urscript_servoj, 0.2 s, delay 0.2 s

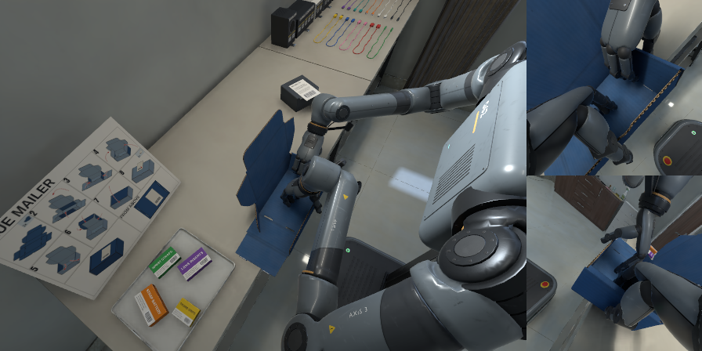R joints 12 41 -35 117 70 -69 -47, 420 -79 831, -1 6 -100, -1 100 6, 25, tips 16 29 122, 26 71 125, 6 71 125, -15 70 121. L joints 27 43 -67 127 26 -87 68, 370 45 835, -35 6 -93, -91 19 36, 79, tips 17 1 124, 28 -93 127, 6 -95 124, -17 -93 121. Torso joints 695. Base. Camera 271 417 1565, 31 -45 -84, -85 -52 -4
servoj([0.2063, 0.7216, -0.6099, 2.0409, 1.2154, -1.2127, -0.8158]) # right
rq_move(189) # right
set_thumb([0.016, 0.029, 0.122]) # right
set_index([0.026, 0.071, 0.125]) # right
set_middle([0.006, 0.071, 0.125]) # right
set_ring([-0.015, 0.070, 0.121]) # right
servoj([0.4640, 0.7445, -1.1695, 2.2180, 0.4452, -1.5194, 1.1936]) # left
rq_move(46) # left
set_thumb([0.017, 0.001, 0.124]) # left
set_index([0.028, -0.093, 0.127]) # left
set_middle([0.006, -0.095, 0.124]) # left
set_ring([-0.017, -0.093, 0.121]) # left
set_torso([0.695])
set_base([0.000, 0.000, 0.0000])

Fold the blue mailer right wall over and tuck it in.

servoj([0.2084, 0.7314, -0.6026, 2.0243, 1.2209, -1.2211, -0.8262]) # right
rq_move(229) # right
set_thumb([0.020, 0.060, 0.110]) # right
set_index([0.024, 0.047, 0.117]) # right
set_middle([0.006, 0.057, 0.120]) # right
set_ring([-0.014, 0.062, 0.119]) # right
servoj([0.4694, 0.7293, -1.1721, 2.1791, 0.4909, -1.5297, 1.1801]) # left
rq_move(43) # left
set_thumb([0.017, 0.000, 0.124]) # left
set_index([0.029, -0.099, 0.125]) # left
set_middle([0.006, -0.095, 0.125]) # left
set_torso([0.694])
set_base([0.000, 0.000, -0.0008])
